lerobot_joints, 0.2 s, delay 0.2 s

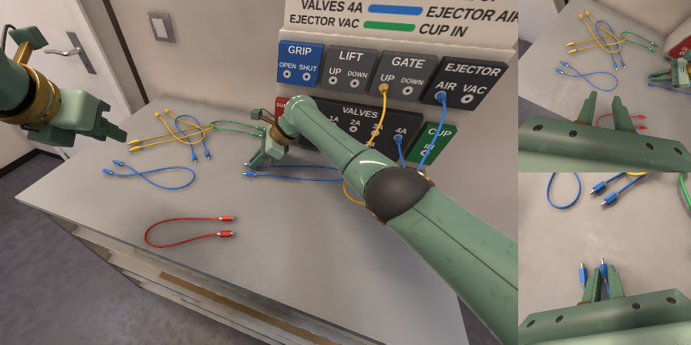R joints 78 -1 -49 35 101 -88 -38, 659 17 836, 3 57 -82, 100 -6 -1, 13. L joints 137 67 -110 130 103 -85 84, 503 270 1054, 58 -6 -82, -10 -100 0, 28. Torso joints 251. Base. Head 0 46. Camera 184 0 1286, 69 0 -72, 0 -100 0
{"right_j1.pos": 78.2, "right_j2.pos": -1.3, "right_j3.pos": -49.2, "right_j4.pos": 34.5, "right_j5.pos": 100.5, "right_j6.pos": -88.4, "right_j7.pos": -37.8, "right_grip.pos": 12, "left_j1.pos": 137.2, "left_j2.pos": 67.0, "left_j3.pos": -110.2, "left_j4.pos": 129.6, "left_j5.pos": 103.4, "left_j6.pos": -85.4, "left_j7.pos": 84.0, "left_grip.pos": 26, "t1.pos": 251.2, "forward.pos": 0.0, "left.pos": 0.0, "turn_left.pos": 0.0, "pan.pos": 0.0, "tilt.pos": 46.0}

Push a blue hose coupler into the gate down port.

{"right_j1.pos": 78.4, "right_j2.pos": -0.3, "right_j3.pos": -49.2, "right_j4.pos": 37.2, "right_j5.pos": 101.0, "right_j6.pos": -89.8, "right_j7.pos": -35.1, "right_grip.pos": 0, "left_j1.pos": 137.2, "left_j2.pos": 67.0, "left_j3.pos": -110.2, "left_j4.pos": 129.6, "left_j5.pos": 103.4, "left_j6.pos": -85.4, "left_j7.pos": 84.0, "left_grip.pos": 26, "t1.pos": 251.1, "forward.pos": 0.0, "left.pos": 0.0, "turn_left.pos": 0.0, "pan.pos": 0.0, "tilt.pos": 45.9}
